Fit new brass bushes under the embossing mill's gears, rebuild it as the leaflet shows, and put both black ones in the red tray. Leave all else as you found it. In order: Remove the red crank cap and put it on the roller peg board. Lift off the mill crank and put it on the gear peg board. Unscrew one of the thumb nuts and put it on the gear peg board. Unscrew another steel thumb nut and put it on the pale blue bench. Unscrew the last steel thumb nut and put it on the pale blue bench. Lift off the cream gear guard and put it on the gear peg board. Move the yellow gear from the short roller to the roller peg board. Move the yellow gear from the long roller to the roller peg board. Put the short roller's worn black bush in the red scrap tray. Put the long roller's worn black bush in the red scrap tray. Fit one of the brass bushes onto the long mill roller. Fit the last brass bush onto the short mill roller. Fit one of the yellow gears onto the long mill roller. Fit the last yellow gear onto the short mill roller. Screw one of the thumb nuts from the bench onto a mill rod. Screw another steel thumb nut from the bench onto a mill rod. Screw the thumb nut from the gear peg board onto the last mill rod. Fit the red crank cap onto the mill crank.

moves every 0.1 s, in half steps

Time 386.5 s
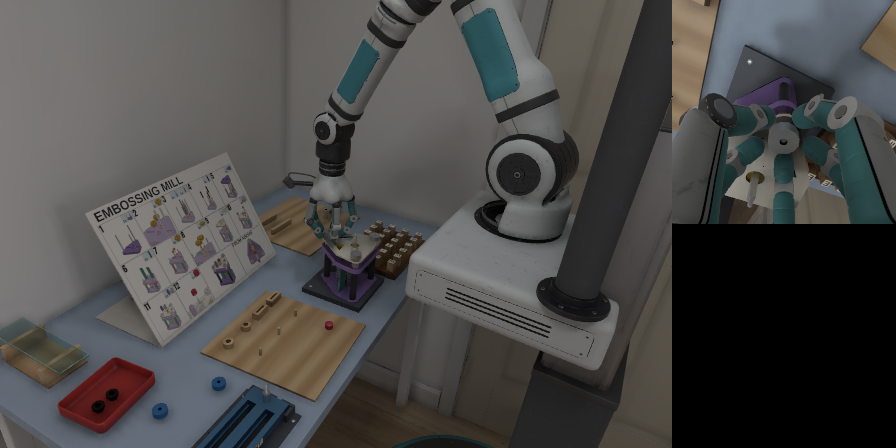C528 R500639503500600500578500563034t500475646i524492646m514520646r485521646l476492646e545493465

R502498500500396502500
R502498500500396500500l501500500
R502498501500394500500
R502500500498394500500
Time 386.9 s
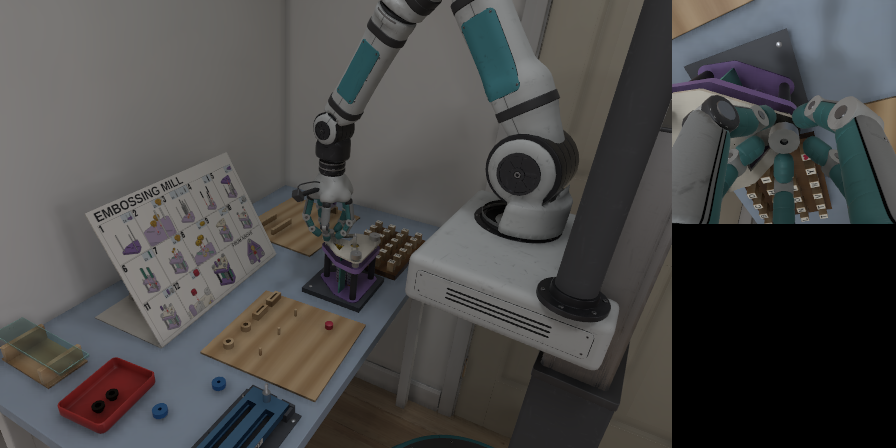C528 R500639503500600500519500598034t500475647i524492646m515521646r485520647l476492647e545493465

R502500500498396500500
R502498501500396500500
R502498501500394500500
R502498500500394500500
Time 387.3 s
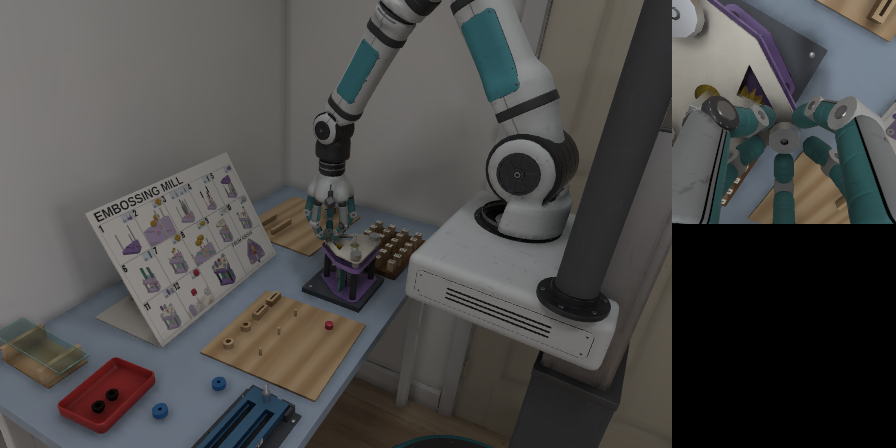C528 R500639503501600500443501582034t500476647i524492646m515521647r485520647l476492646e545493465

R502498500500396500500
R502498500500396500500
R502500500500396500500
R502500500500394500500
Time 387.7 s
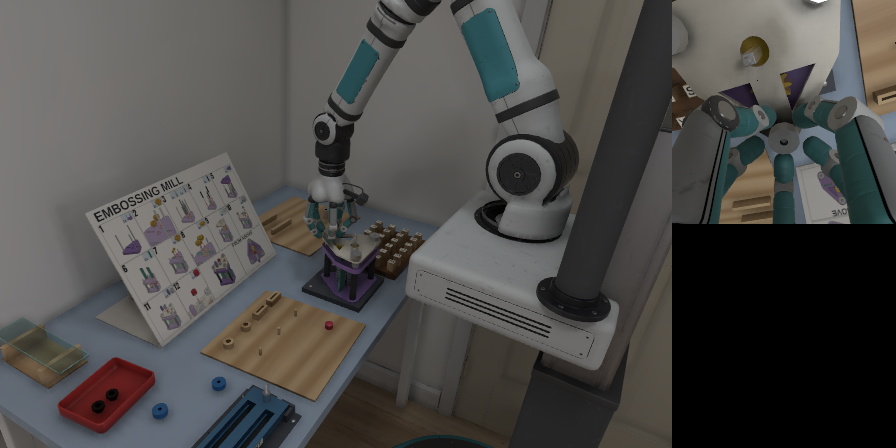C528 R500639503501600500400501507034t500476647i524492646m515521647r485520647l476492646e545493465

R502498500500394500500
R502498500500396500500
R502498500500396500500
R502498501500394500500
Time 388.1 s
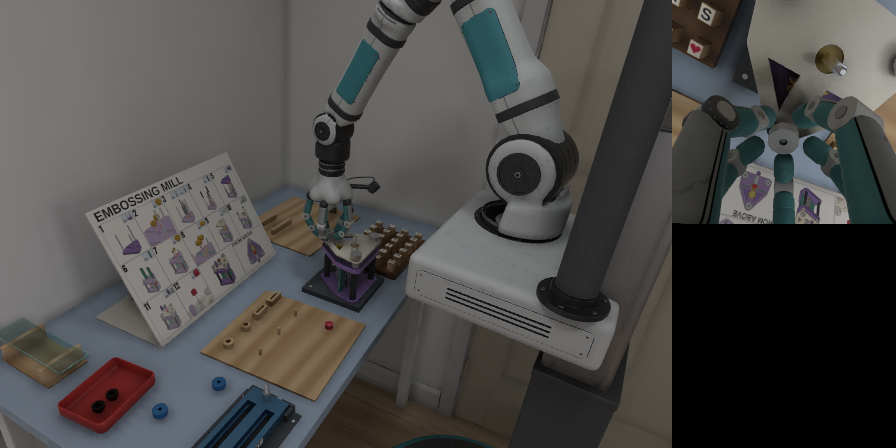C528 R500639502501600500419501441034t500476647i524492646m515521647r485520647l476492646e545493465

R502498501500394500500
R504498499500396500500
R504498499500396500500
R502498500500394500500
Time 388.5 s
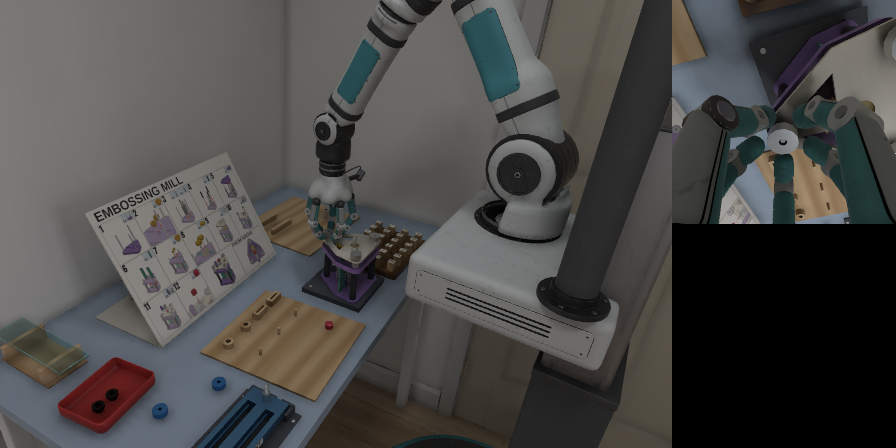C528 R500639502500600501495501400034t500476647i524492646m515521647r485520647l476492646e545493465

R502500500498394500500
R502500500498406500500t500504500i497501500m499497500r502498500l503501500
R502498501500426502500t500505500i496501500m497496500r503496500l504502500
R502498501500450502500t500506500i495501500r503496500l504502500
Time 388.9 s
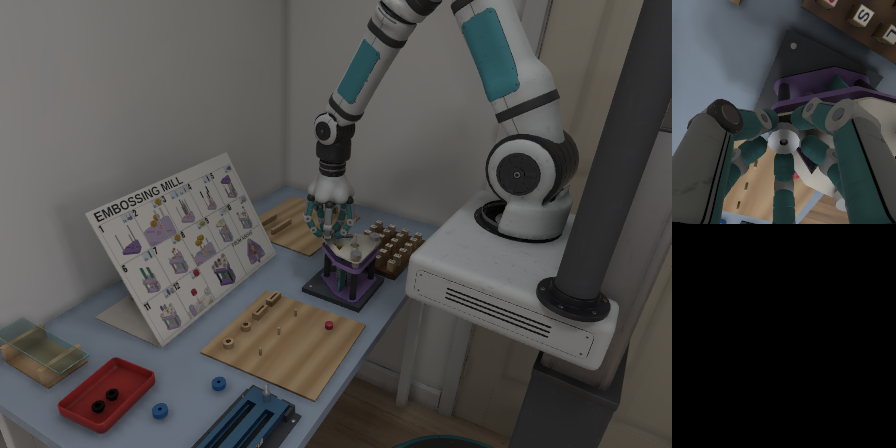C528 R500639503500600500556500417027t500479647i521493647m513518647r487518647l479493647e545493465

R502498500500476500500t500506500i495501500m497496500r503496500l505502500
Rt500501500i495502500m497496500r503496500l505501500
Ri495502500m497496500r502497500l505501500
Rt500505498i497501498m498497498r502497498l503501498
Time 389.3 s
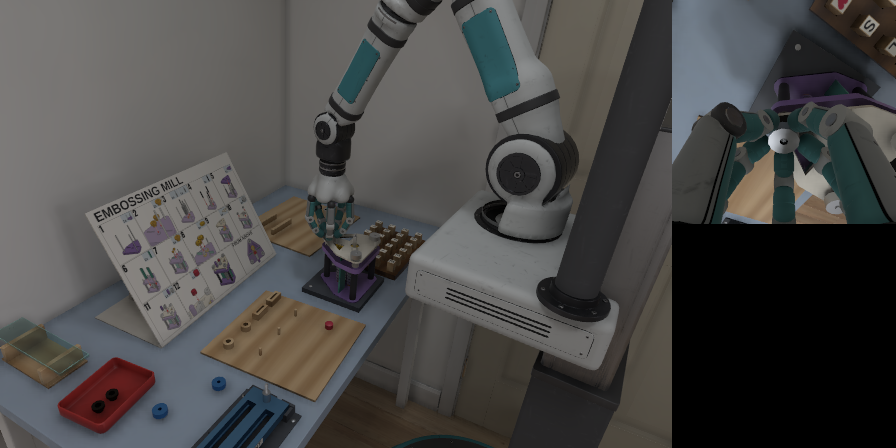C528 R500639503500600500561500421023t500480648i518494648m511516648r489516648l482494648e545493465

R502500500500512500500t500510496i492503495m495493495r505493495l508503495
R502500500500532500500t500513494i486505492m492489492r509488492l513505492
R504498499500558500500t500513493i485505491m491487491r509487491l515504491
R504498499500584500500l514504492
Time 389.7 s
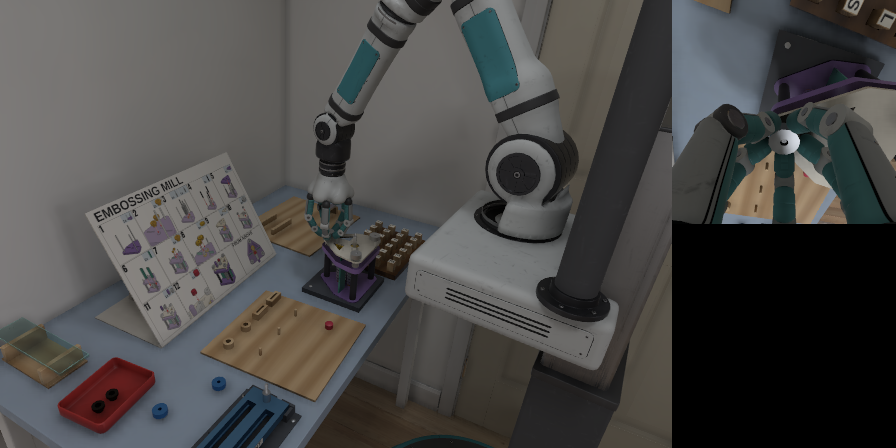C528 R500639503500600500533500405020t500482647i517494646m511515646r489515646l483495646e545493465

R504498499500600500500m491488492
R502498500500604500500i486506492
R502498500500606500500
R502498500500606500500
